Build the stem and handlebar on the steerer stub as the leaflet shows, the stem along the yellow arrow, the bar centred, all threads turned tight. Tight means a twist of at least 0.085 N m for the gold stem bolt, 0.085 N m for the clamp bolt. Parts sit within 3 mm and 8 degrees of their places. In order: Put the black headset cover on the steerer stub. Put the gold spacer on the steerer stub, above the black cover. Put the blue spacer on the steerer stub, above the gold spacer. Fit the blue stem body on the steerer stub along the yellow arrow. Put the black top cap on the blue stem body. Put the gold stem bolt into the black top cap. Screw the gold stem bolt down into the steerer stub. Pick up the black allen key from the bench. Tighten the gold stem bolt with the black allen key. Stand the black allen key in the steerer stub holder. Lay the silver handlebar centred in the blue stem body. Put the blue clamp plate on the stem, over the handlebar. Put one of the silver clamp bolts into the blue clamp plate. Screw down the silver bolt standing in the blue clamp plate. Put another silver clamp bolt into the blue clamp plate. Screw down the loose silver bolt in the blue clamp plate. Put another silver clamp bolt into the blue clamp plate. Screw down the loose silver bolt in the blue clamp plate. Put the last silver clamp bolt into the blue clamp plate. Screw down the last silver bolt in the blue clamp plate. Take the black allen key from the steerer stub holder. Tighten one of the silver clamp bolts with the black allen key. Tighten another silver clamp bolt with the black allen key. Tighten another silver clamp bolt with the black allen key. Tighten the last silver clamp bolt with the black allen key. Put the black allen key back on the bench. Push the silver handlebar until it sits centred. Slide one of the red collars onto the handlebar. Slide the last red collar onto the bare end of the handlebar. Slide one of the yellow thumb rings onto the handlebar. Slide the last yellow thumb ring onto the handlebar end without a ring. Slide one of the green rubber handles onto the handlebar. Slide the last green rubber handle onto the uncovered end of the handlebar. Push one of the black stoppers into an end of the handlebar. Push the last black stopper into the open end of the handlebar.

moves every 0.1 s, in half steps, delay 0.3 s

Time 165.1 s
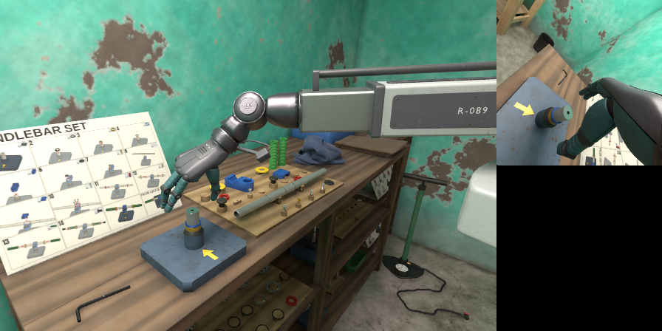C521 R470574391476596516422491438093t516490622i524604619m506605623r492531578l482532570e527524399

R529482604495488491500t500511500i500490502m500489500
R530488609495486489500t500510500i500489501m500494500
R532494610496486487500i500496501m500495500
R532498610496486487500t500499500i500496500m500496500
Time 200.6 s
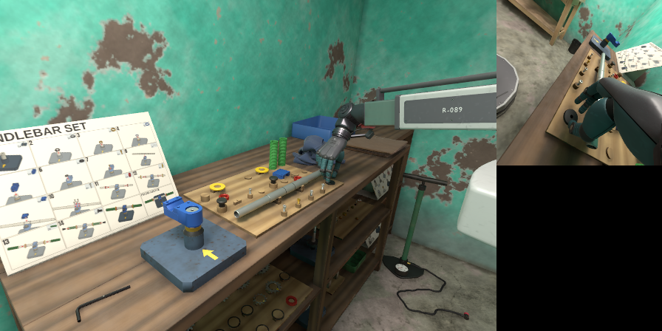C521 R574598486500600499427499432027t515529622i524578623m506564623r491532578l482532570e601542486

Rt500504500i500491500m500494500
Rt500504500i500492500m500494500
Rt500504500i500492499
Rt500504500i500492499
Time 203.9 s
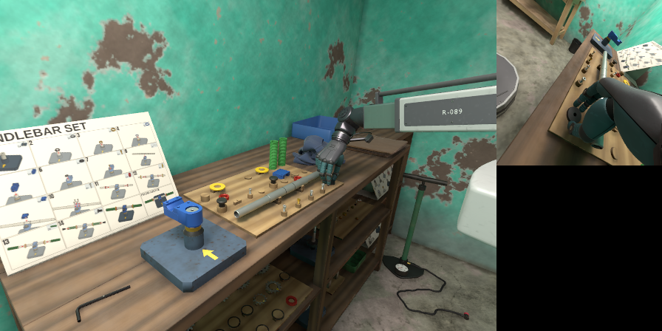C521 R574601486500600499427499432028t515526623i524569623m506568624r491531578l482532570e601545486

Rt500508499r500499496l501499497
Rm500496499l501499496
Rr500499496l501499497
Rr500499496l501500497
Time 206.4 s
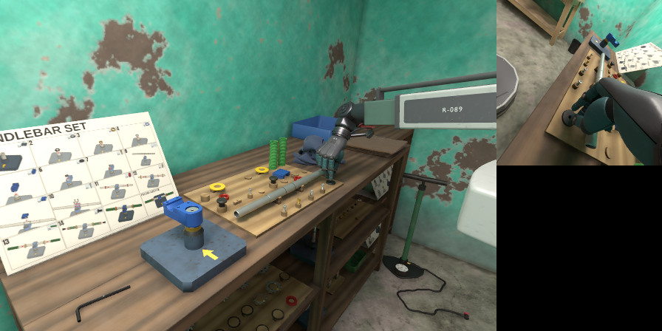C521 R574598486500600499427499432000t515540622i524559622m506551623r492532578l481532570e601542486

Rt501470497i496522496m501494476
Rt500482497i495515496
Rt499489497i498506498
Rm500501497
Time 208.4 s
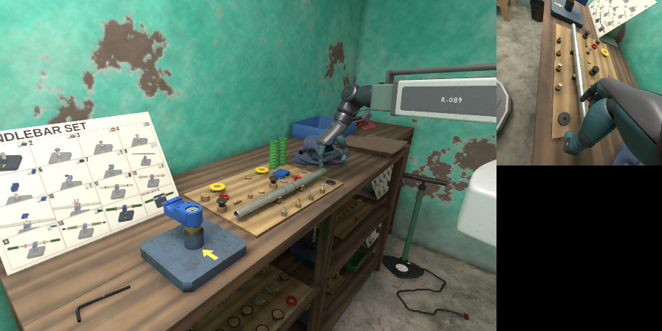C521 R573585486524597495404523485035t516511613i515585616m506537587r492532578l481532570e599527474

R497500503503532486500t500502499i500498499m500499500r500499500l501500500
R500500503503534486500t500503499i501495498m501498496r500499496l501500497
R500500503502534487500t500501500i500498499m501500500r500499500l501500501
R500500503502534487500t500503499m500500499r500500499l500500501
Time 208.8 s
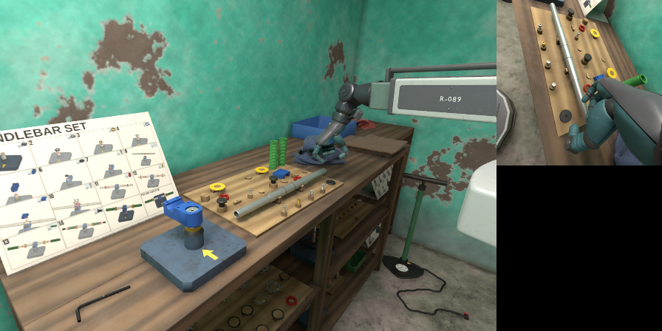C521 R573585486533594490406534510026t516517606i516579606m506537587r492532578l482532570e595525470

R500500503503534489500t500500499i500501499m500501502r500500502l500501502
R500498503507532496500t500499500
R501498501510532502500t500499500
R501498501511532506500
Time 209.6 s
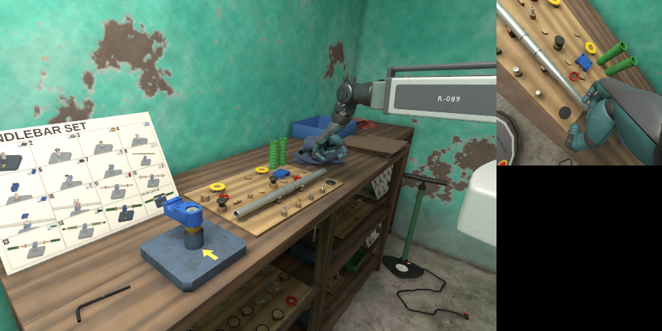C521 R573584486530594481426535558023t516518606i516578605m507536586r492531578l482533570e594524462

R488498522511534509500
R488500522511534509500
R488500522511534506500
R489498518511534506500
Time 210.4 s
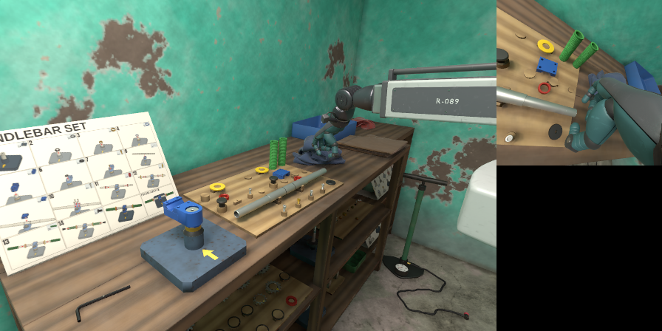C521 R568584494510598486465517592023t516519606i516578605m507536586r492531578l482533570e591526456

R499498501506536503500
R503498497503536503500
R504500493503536503500
R507500490501536501500
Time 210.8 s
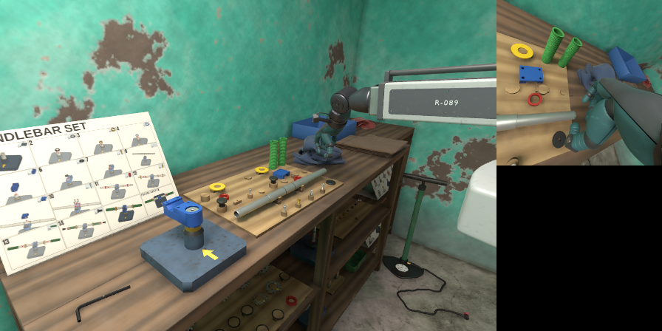C521 R567583494503599489491511599023t516519606i516578605m507536586r492531578l482533570e587527453

R510498488499536501500
R513498485497536500500
R516498482496536498500
R518498484500536497500
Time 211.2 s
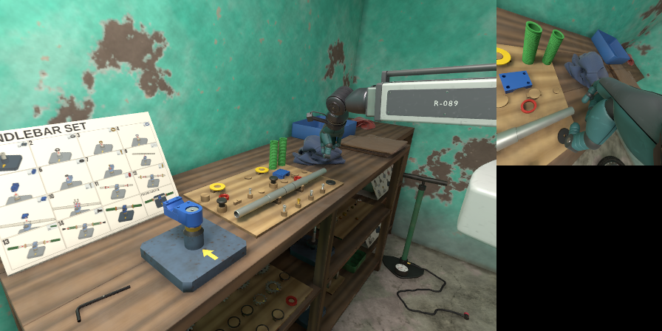C521 R569583492499599490519510598023t516519606i516578605m507536586r492531578l482533570e584527450

R516498485503536497500
R515500484504536496500
R513500485506536495500
R509500492506536495500
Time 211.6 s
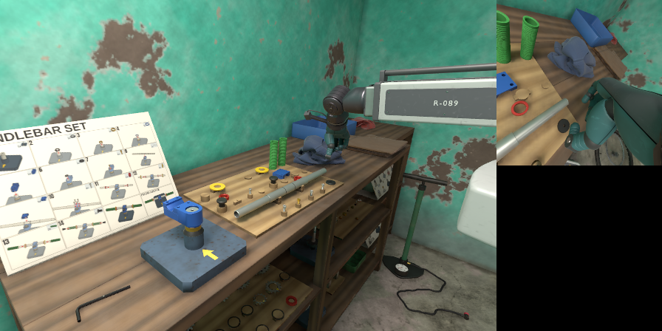C521 R572583488497600491545509589023t516519606i516578605m507536586r492531578l482533570e581526448

R504500496504536496500
R503502500504536496500
R501514501504532496500
R499554501503518497500
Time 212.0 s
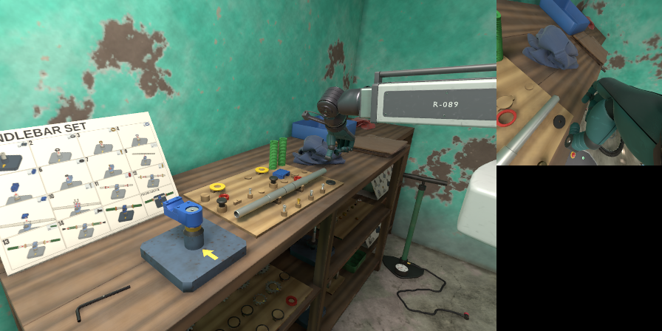C521 R574582485499600497568504573023t516519606i516578605m507536586r492531578l482533570e576528447

R500586503
R500582503
R500558503
R501528501
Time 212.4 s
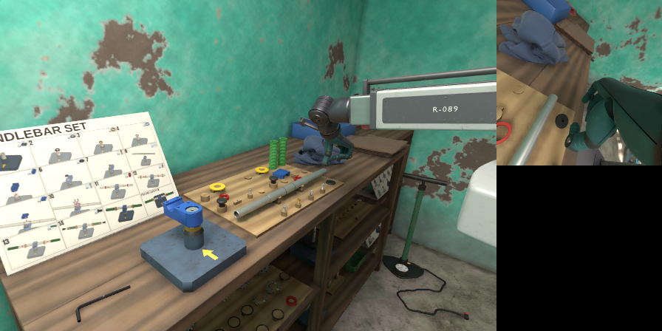C521 R575593485500600500579500562023t516519606i516578605m507536586r492531578l482533570e572537449

R501508501
hold
hold
R501512501
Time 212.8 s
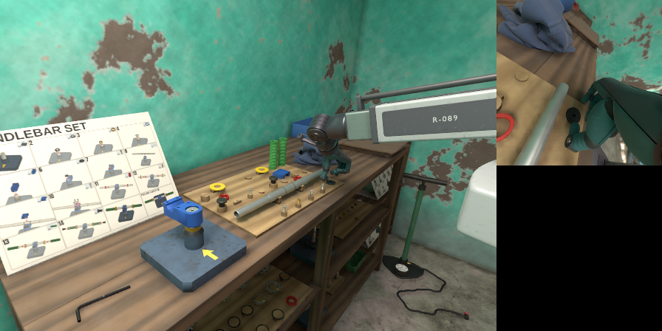C521 R575601485500600499579500562023t516519606i516578605m507536586r492531578l482533570e572544449

R501524501500502500500
R499530501
R499528501
R501516501
Rt501501499i500499500
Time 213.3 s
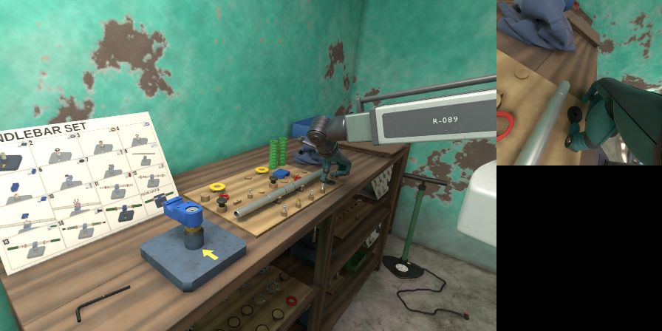C521 R575604485500600500579500561023t516519606i516578605m507536586r492531578l482533570e572547449

Rt501504498i501495500
R501508504499500499500i500495500
Rt500505499
R499506501t500505500i500496501
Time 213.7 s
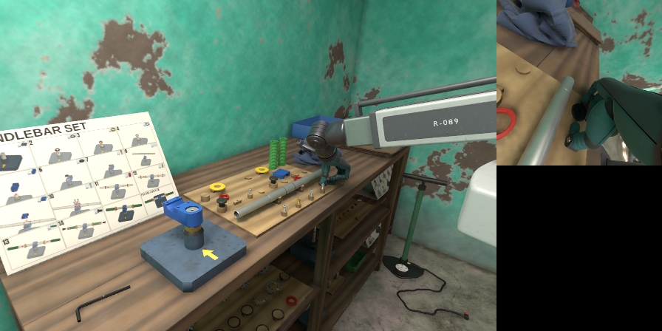C521 R575606485500600499579501561022t517520605i516577605m507536586r492531578l482533570e572548449

hold
Ri500496501
hold
Ri500496501
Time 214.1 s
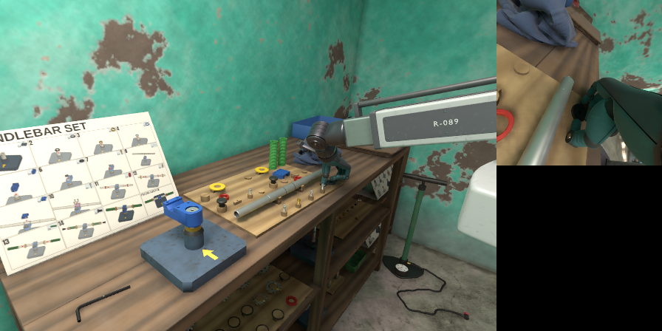C521 R575607485501600499579500561016t517525604i517575604m507536586r492531578l482533570e572548449

Rt500501500
Rt500502500i500498501
Rt500499499i500499500
Rt500501499i500496499m500499498r500500497l501499499
Rt501502498i501494498m500498496r500499496l501499496
Rm500498496r500499496l502499496
Rt501503499i501496500m500498496r500499496l502499496
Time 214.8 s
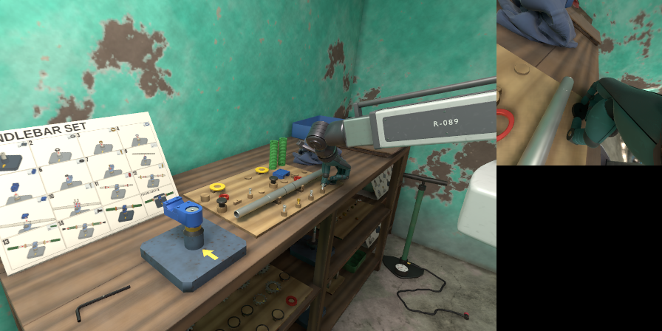C521 R575607485501600500579499561013t517527604i517573604m507536586r492531578l482532570e572548449

Rm500498496r500499496l502500496
Rm500499496r500499496l501499496
Rt500504499i500496500m500499496r500499496l501499496
Rm500499496r500499496l500499496
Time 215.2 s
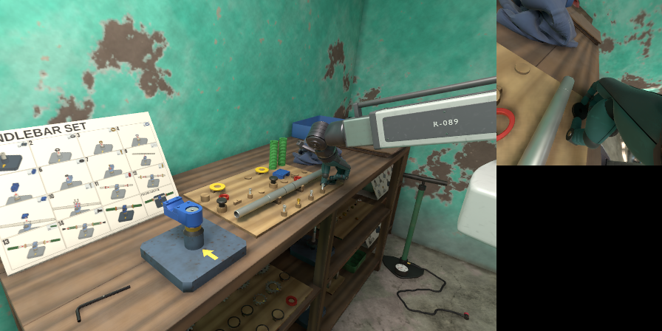C521 R575607485501600499579500561011t518527603i517572604m507534581r492530573l483531565e572548449

R499500501m500499496r500499496
R499494501m500499496r500499496l500500498
R499490501m500499496r500499496l500501498
R501486501
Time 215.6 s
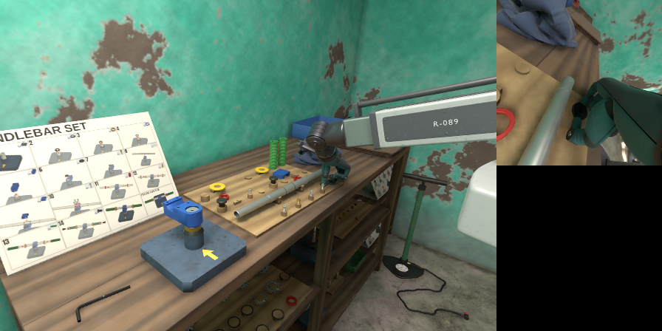C521 R575607485501600499579500561010t517527604i517572604m507532576r492529569l483530560e572548449

R501486501i501495499m500500497r500500497
R500488503
R500492503
hold
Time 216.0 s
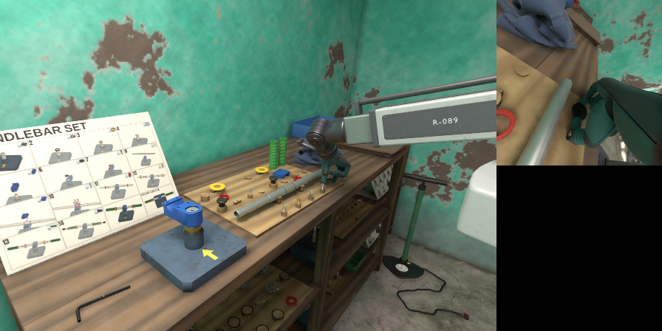C521 R575604485500600499579500561009t517527604i517571605m507531572r492528566l483531557e572546449

hold
Rt500505498m500501499r500501498l501500500
R501500501
R501490501
R500478503
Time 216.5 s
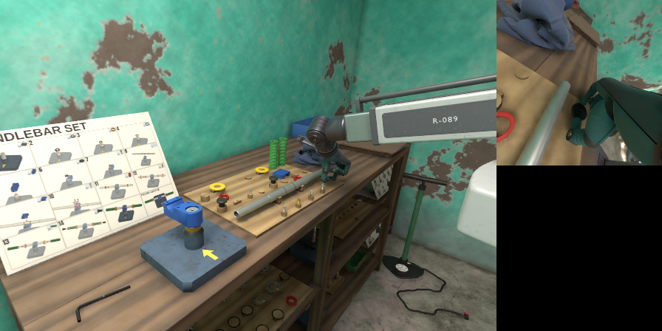C521 R575603485501600499579500561010t517527604i517571605m507532571r492528565l483531557e572545449

R497472503
R491472503500498500500
R473478501500492500500
R455484501500488500500
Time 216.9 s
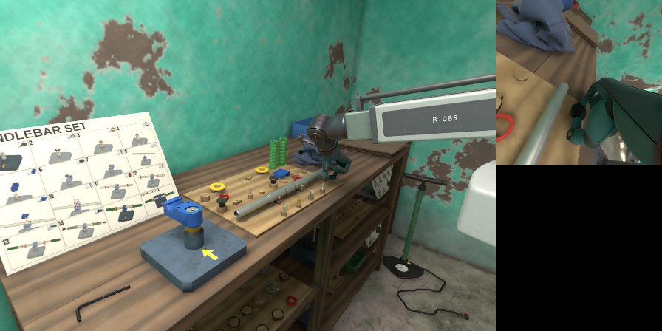C521 R575600485500600499579500561009t517527604i518570605m507533570r492529564l483531556e572542449

R442490502500484500500
R435494501500482500500
R432494498499482501500
R430494492499482501500
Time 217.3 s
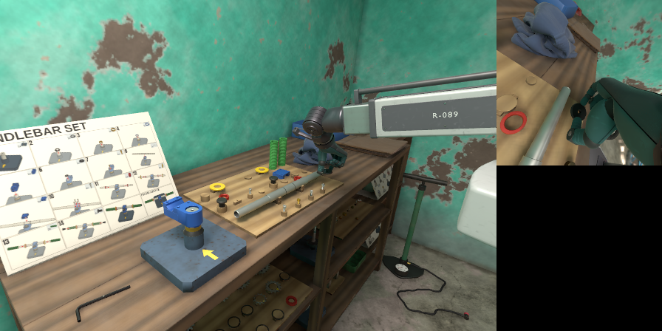C521 R567595485501600499575500566009t517527604i518570605m507533570r492529564l483531556e565539448

R430494481500480503500
R430494469501478501500
R432492457500476500500
R435492445499476501500
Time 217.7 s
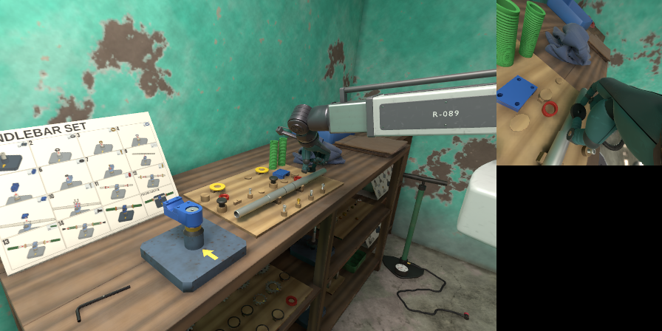C521 R552594484501600499565500576009t517527604i518570605m507533570r492529564l483531556e554538445

R438492440499478501500
R440490439499478501500
R438490440499476501500
R440492441499476501500
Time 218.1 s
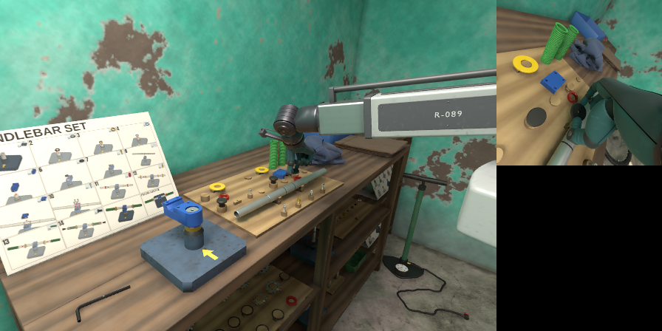C521 R537592473501600499550500586009t517527604i518570605m507533570r492529564l483531556e546536434

R441492440499478501500
R440490439499478501500
R438490440499476501500t501505499i500495498r499500498
R440490439499476501500
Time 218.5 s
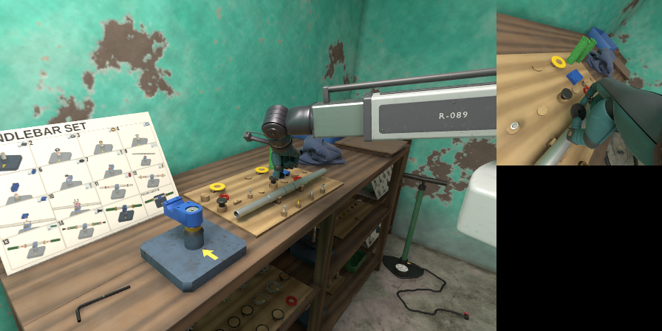C521 R523590459501600499534500594009t517527604i518570605m507533570r492529564l483531556e538535421

R443490439499478501500
R443490439499480501500
R445488439500482503500
R450486437500482503500
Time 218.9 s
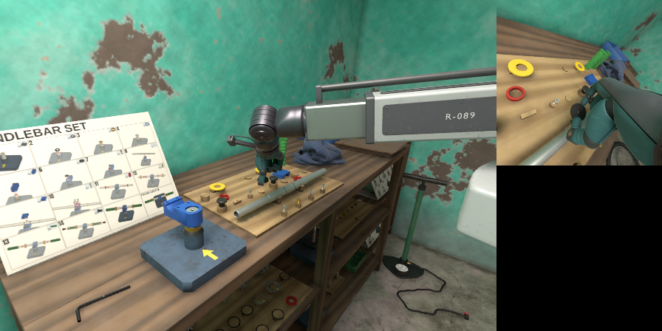C521 R510588445501600500517500598009t517527604i517570605m507533570r492528564l483531556e531533409

R453484438499484501500
R455484438499486501500
R457482436500486500500
R458482435501486501500
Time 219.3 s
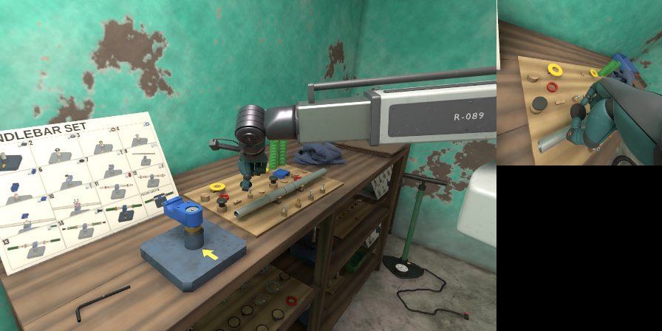C521 R498585431500600500503500600009t517527605i517570605m507533570r492528564l483531556e524530397

R460482436500488503500
R463480436499490501500
R463480436500490500500
R461482435501488501500
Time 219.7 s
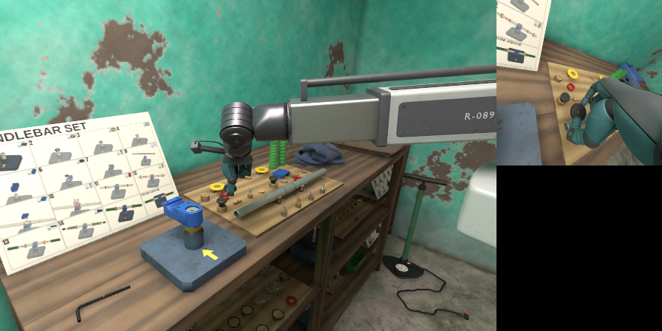C521 R488581416500600501493499600009t517527605i517570605m507533570r492528564l483531556e518528385

R461482435500488503500
R464482438500490503500
R465488445500490500500
R470496454500492500500
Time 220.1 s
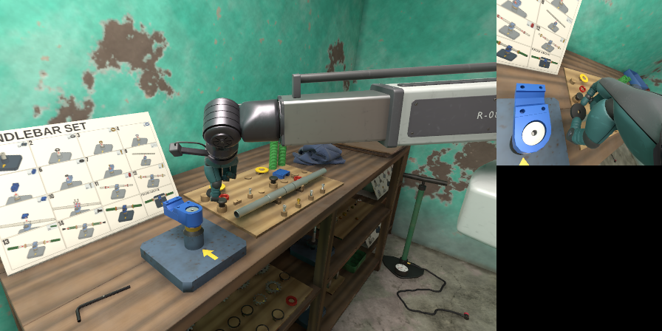C521 R479577401499600502485498599009t517527605i517570605m507533570r492528564l483531556e512524373

R483510473499494501500
R495520491
R500514500
hold
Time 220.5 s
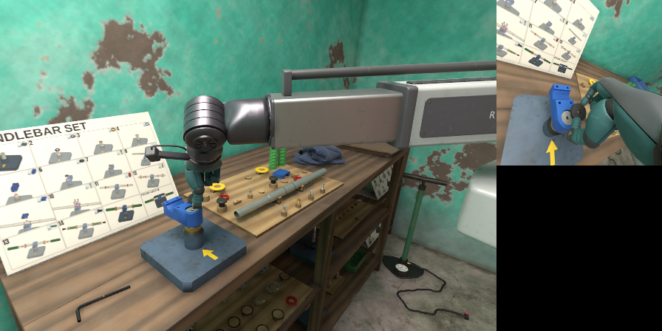C521 R472575391499600503479497598009t517527605i517570605m507533570r492528564l483531556e508523365

hold
hold
hold
hold
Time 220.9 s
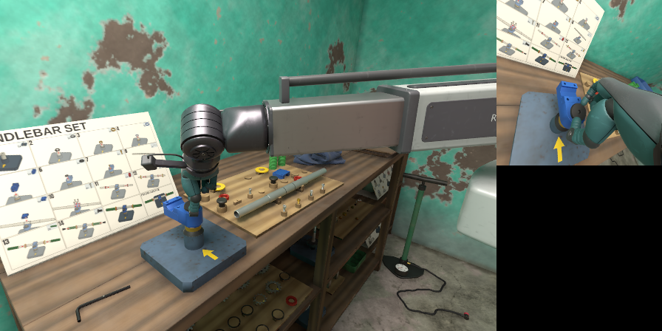C521 R472578389498600502478498597009t517527605i517570605m507533570r492528564l483531556e507526364

R500500506
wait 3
R500498503492500497500
R501498504482500492500
R501500504476500489500
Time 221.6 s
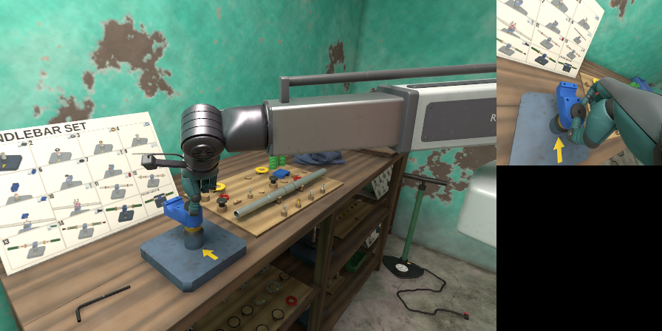C521 R471578389498600502478498597009t517527605i517570605m507533570r492528564l483531556e507526364

R500500503478500491500
R500498503486500494500
hold
hold
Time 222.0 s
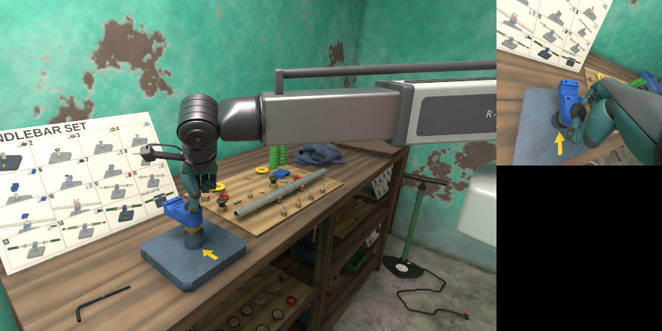C521 R472578389504599489478512597009t517527605i517570605m507533570r492528564l483531556e505523369

hold
R501502504496500501500
R500506503494500500500t501506497i501497499l500500501
R500506503
R500506503
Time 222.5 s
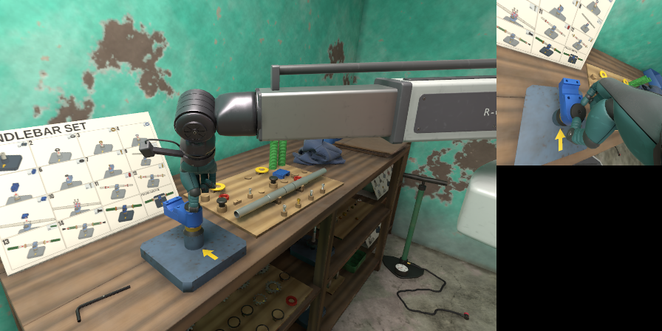C521 R472578389506599484478516596009t517527605i517570605m507533570r492528564l483531556e504522372

R500506503499500501500
hold
hold
Rt500503499i500499501r500500499
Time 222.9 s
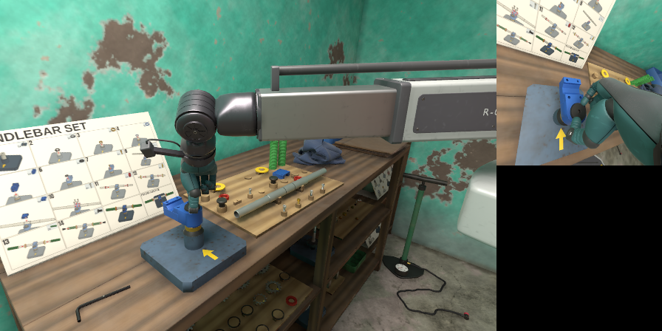C521 R472579389506598483478518596009t518527604i518569603m507533570r492528564l483531556e504522373

Rt500500501i500500501r500500501l501500500
Rt500499500i500501500r499500500l500500499
Rr500500499l499500500
Rt500499499i500502500r500500499l500500501
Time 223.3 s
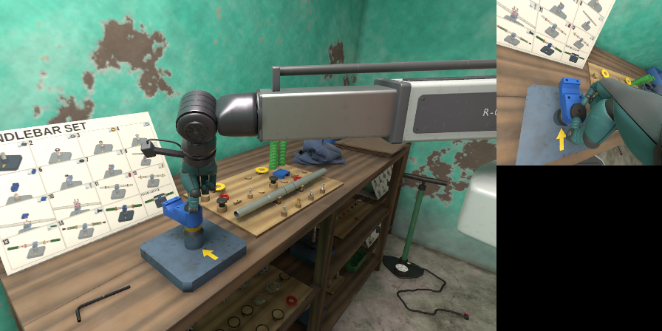C521 R472579389505598482478518596009t518527605i518569603m507533570r492528564l483531556e504522373

Rt500499500i500503501l500500501
Rt499495502i499507502m500500501r500500501l501500501
Rt499494502i498510503m500501508r500501505l501500505
Rt499495501i498512503m500502509r500501506l500500509
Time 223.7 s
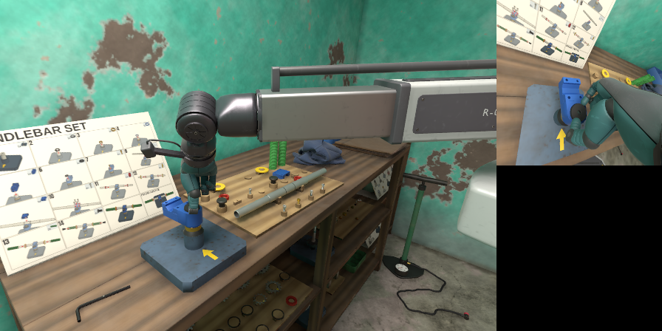C521 R472579389505598482478518596011t518525604i518569602m507533570r492528564l482531556e504522373

Ri497512503m500502509l500500506
Ri498512503m500503508r499502507l500501508
Ri498511504m499502507r499502506
R501494504i498510504m499501506r499502506l500501506
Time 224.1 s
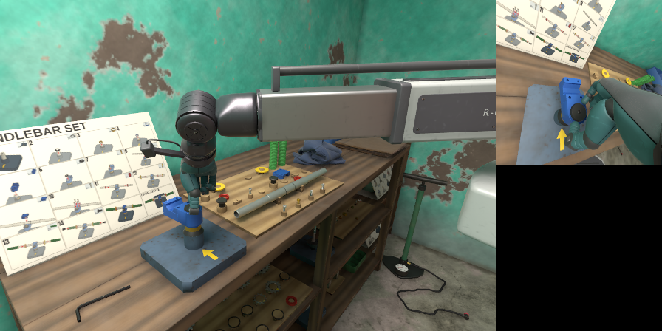C521 R472579388505598482478518596020t517519606i517575603m507534578r492529570l482531563e504522372

R503474503l500501502
R503468503r500500501l500501502
Ri501495499l500501502
R500494503i501491499
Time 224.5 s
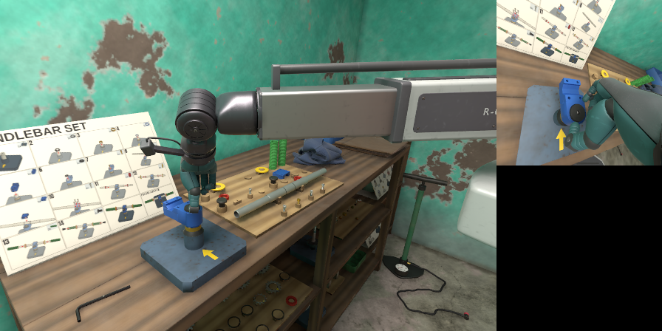C521 R472576389505598482478518596026t517519606i515585607m506536586r491532578l482532569e504520373

R500498503i501492499
hold
R511502512500504500500t500503498i500498499
R532508528501514499500t501506498i501495499
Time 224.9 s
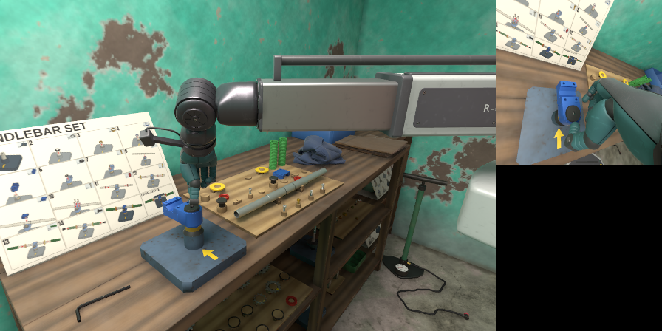C521 R472574389505598482478519596023t517519606i516578606m506536587r491531578l481532570e504518373

R552512544501522499500t501509498i501492499m500501500
R569516556501528499500t501508500i502490500
R579520561503532497500t500503500i500495500
R579520563504532496500i500495500
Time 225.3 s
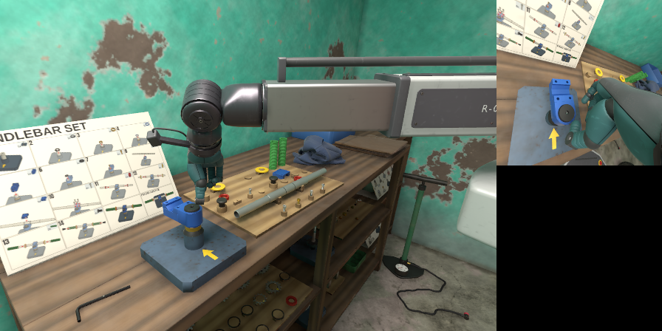C521 R476575392505598482485518597017t517523604i517575605m506536586r491531578l481532570e506519374

R579520563506532497500i500496500
R580520565506532497500t500501500
R580520565507532496500t500503500
R579520563507532496500t500502499i500497499l501500500
